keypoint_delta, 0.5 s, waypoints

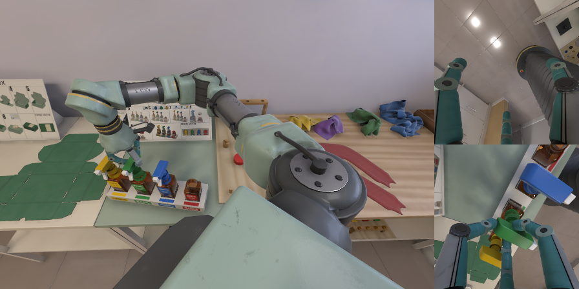R -274 448 344, 1 100 6, -15 6 -99, 28, tips 0 -27 146, 17 10 146, -17 10 146. L -483 308 -246, 0 100 0, 14 0 99, 142, tips 0 82 147, 71 -41 147, -71 -41 147. Base. Head -52 47. Camera 657, 0 74 68, 100 0 0

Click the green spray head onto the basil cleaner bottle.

R498511500499501484502499512t500515494i474491485m526490485 L500500500 B500500500 E501500
